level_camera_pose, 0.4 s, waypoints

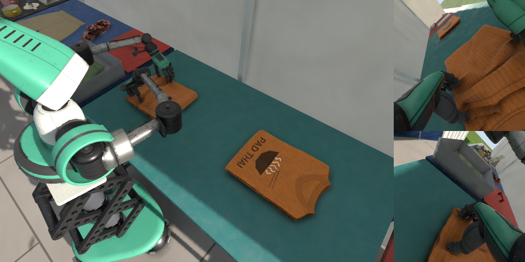R -364 859 948, 1 100 0, -74 0 68, 67, tips 15 6 125, 21 88 125, 4 88 126, -13 88 122, -27 90 109. L -231 859 1103, 0 100 0, -75 0 67, 67, tips 15 -6 124, 21 -88 126, 4 -88 125, -13 -88 122, -28 -90 109. Base. Camera 902, -4 77 63, 100 5 0
R409715487501600500426500568067t500500500i500500500m500500500r500500500l500500500 L442715526500600500425500567067t500500500i500500500m500500500r500500500l500500500 B500500500

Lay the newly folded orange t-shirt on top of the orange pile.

R407711488501600500426500568067m500501500r500499500l499501500 L441711527500600500425500567068t500499500i500499500m500499500r500500499l500499500
